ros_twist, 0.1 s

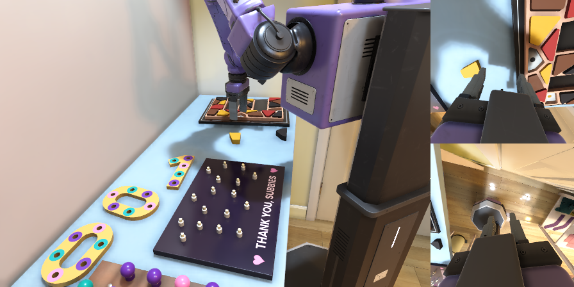R 353 -349 143, 0 0 -100, -21 -98 0, 33. L 401 161 74, 1 0 -100, 61 -79 1, 70. Base. Camera -458 569 473, 82 -29 -49, -37 -93 -6

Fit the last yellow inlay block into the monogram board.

right_twist: {linear: {x: 0.000, y: 0.000, z: 0.000}, angular: {x: 0.00, y: 0.00, z: 0.00}}
right_gripper: {position: 0.033}
left_twist: {linear: {x: -0.144, y: 0.094, z: -0.049}, angular: {x: 0.00, y: 0.00, z: 0.75}}
left_gripper: {position: 0.070}
cmd_vel: {linear: {x: 0.000, y: 0.000}, angular: {z: 0.00}}
